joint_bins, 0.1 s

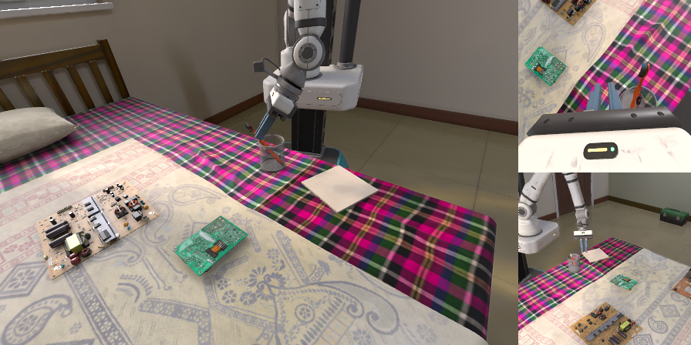R joints -17 30 136 -81 34 -18, 463 -8 161, 27 -50 -82, -92 -39 -7, 13. Torso joints 317. Camera 994 228 455, -73 -35 -59, -37 92 -8

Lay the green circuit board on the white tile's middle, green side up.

134 132 119 122 122 113 122 128
